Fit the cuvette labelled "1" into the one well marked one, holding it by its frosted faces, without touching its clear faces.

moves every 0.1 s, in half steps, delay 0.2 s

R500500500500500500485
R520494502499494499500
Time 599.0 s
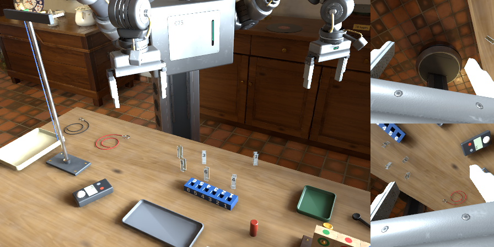C531 R471595435500600500408500462110e429521482 L604607479500600500408500462110e610528541

R548484503499486499470
R580480506498478496500
R603486511497472495478
R613498517495466493500
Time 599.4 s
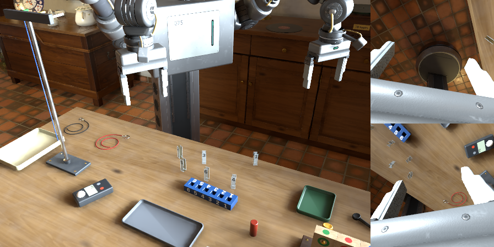C531 R477593435501600499410501456080e432521482 L603607478500600500408500462110e610528541

R610514520495464493483e559502496
R608528523497462492500e553510494
R602540526497462492484e547518489
R595550528497462492500e541526483
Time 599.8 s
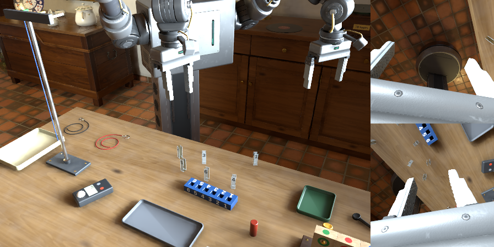C531 R499594438505600498423503437049e444520481 L604607478500600500408500462110e610528541

R591558530495462490500e540530482
R585566530495462490500
R580568531495462490500
R574572531497462492500
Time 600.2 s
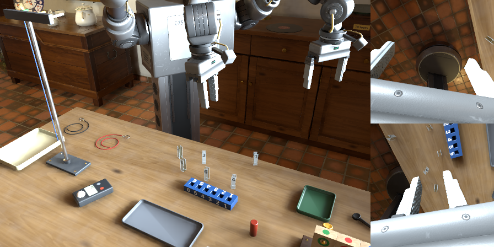C531 R518604444511599497442504419034e454525478 L604607478500600500408500462110e610528541

R570576530495462493500
R566580531495462493500
R561580530497462492500e537542485
R557582529497462492500
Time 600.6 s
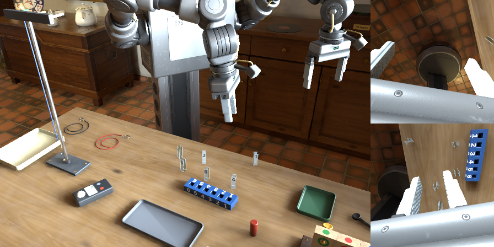C531 R533619450517599498466504406034e462533475 L604607478500600500408500462110e610528541

R554584526495462490500
R547584523495464490500
R539578519497466492500
R531566514497472495500
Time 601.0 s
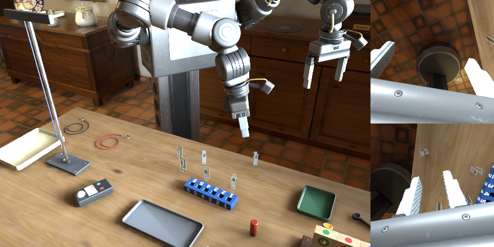C531 R544636456522597500492502400034e471543472 L604607479500600500408500462110e610528541

R522552509497478495500
R512532505497488497500e513514501
R503514503499494499500e507506501
Re501498501
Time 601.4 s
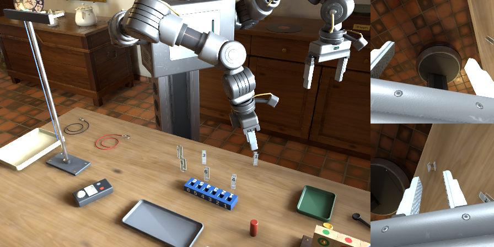C531 R550648458526597503510500401034e476552470 L604607478500600500408500462110e610528541

hold
R499498499
hold
hold
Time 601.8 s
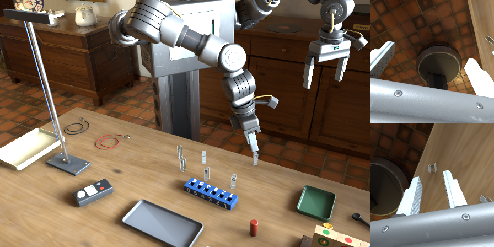C531 R550649458526597503512500401034e477553470 L604607478500600500408500462110e610528541

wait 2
R506516500500508500500
R511536502500514500500
R514550502500516500500
R516548500500514500500
R511540499
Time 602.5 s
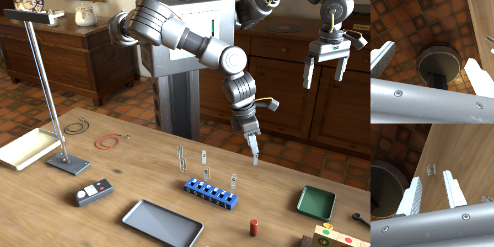C531 R551652458526597502507500400034e478555470 L603607479500600500408500462110e610528541

R507530501500504500500
hold
R501506501
hold
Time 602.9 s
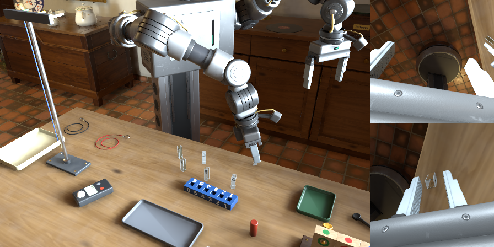C531 R553660458526597500500500400034e482562469 L604607478500600500408500462110e610528541

R500500500500500500475
hold
hold
hold
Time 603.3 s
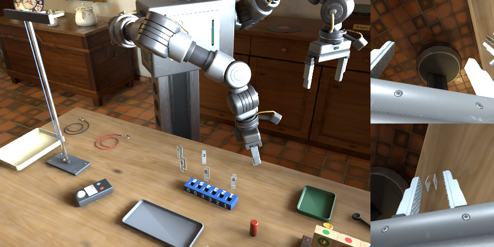C531 R554661458526597500500500400033e482563469 L604607478500600500408500462110e610528541

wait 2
R499500501500500500497
R499500501500500500497
R500500500500500500497
R500500500500500500497
R500500500500500500497
R500500500500500500497
R500500500500500500497
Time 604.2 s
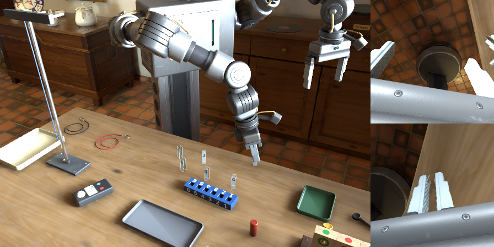C531 R554661458526597500500500400012e482563469 L604607478500600500408500462110e610528541

R501500501500500500497
R500500503500500500497
R500500503500500500497
R500500500500500500497
R500500500500500500497
R500500500500500500497
R500496500500500500497
R500472500500504500497
R498444496500510500497e489458506
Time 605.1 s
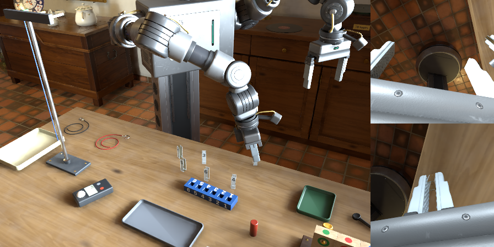C531 R554661458526597500500500400012e482563469 L604607478500600500408500462110e610528541

R484424475499520499497e475444504
R469426451500528500497
R453450421500534500497
R442482400500534500497
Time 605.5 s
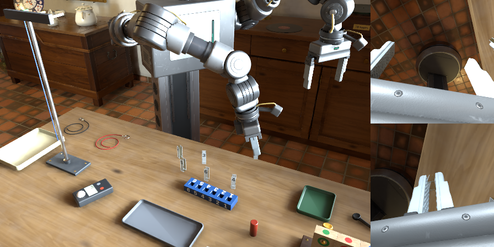C531 R553652457526597498493500400012e480556470 L604607478500600500408500462110e610528541

R435500392500532500497
R435502392500532500497
R437498393500534500497
R439502397500532500497
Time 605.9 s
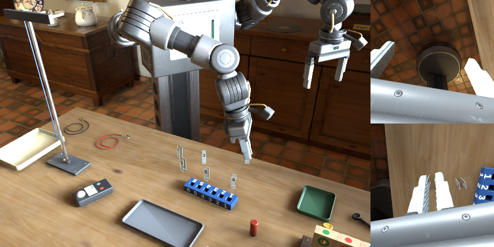C531 R542646439525597493471500404012e471555467 L604607478500600500408500462110e610528541

R448520414500530500497
R462538434499524501497
R479542463499516501505
R493534486
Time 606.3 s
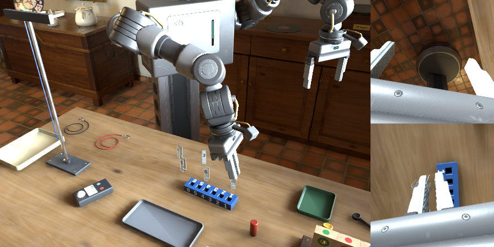C531 R530647419523597488451501413012e467560464 L603607479500600500408500462110e610528541

R500520500
hold
hold
R500500500
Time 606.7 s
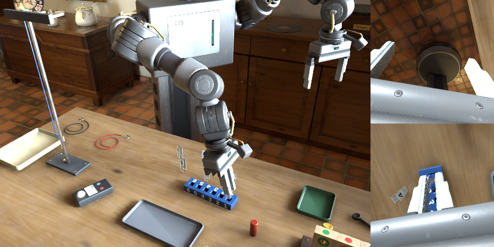C531 R527654414521597486445500417012e467565463 L604607478500600500408500462110e610528541

hold
R500502500500502500500
R499506501
R499508501
R499508501
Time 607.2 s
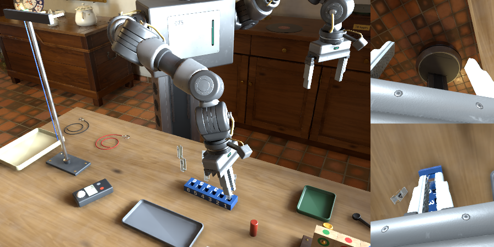C531 R527655414521597486444500417012e467566463 L604607478500600500408500462110e610528541

R501506501
R501506501
R500506500
R500510500
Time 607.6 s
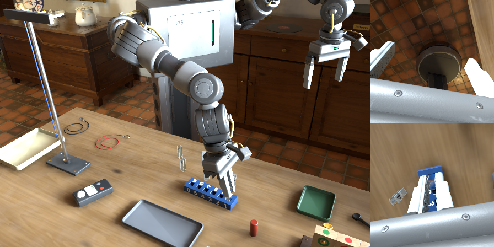C531 R527656415521597486444500417012e467567463 L604607478500600500408500462110e610528541

R500512500
R500512500
R500512500e493518496
R500510500
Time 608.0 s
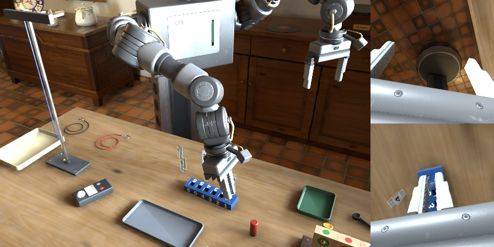C531 R527658415521597486444500417012e468568463 L604607478500600500408500462110e610528541

R500508500
hold
hold
R500502500500500500518
hold
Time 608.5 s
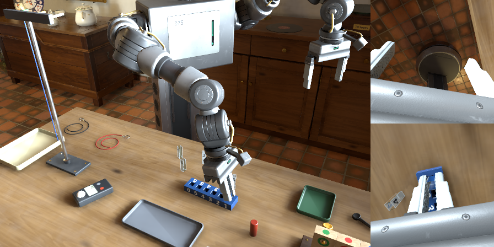C531 R527660414521597485444500417012e468571463 L604607479500600500408500462110e610528541

hold
hold
R497486503500500500530
R493460505
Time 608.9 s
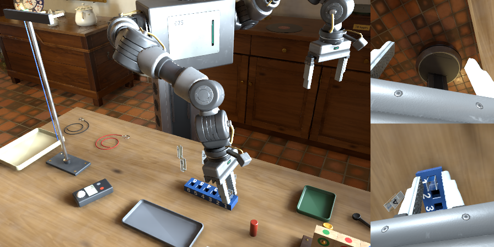C531 R527660414521597486444500417030e468571463 L604607478500600500408500462110e610528541

R490432505
R489412506
R491414508
R491426508
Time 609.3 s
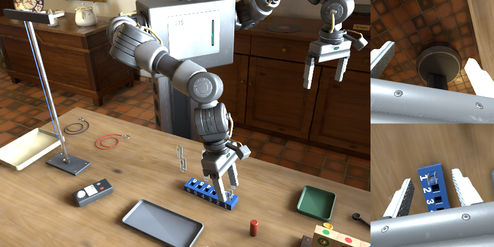C531 R526654415521597485444500417060e465566463 L604607478500600500408500462110e610528541

R493450505
hold
hold
R500500500
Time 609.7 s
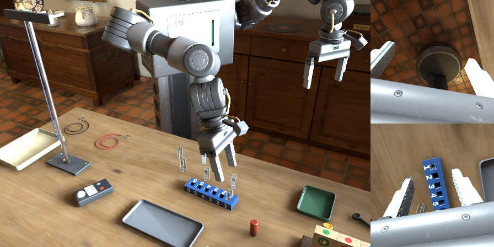C531 R525639416522597485444500417060e462557464 L604607479500600500408500462110e610528541

R500500500
hold
hold
hold
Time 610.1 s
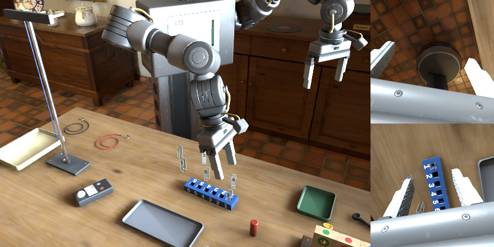C531 R525638416521597486444500417060e462557464 L604607478500600500408500462110e610528541

hold
hold
hold
hold
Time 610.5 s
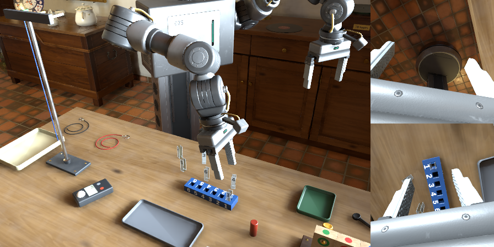C531 R525638416521597486444500417060e462557464 L604607478500600500408500462110e610528541

hold
hold
hold
hold
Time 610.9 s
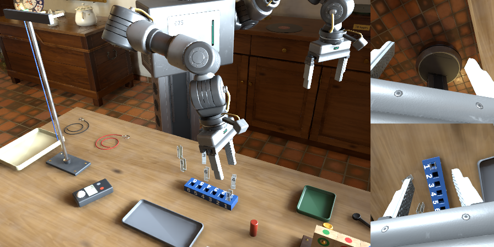C531 R525638416521597486444500417060e462557464 L604607478500600500408500462110e610528541

done
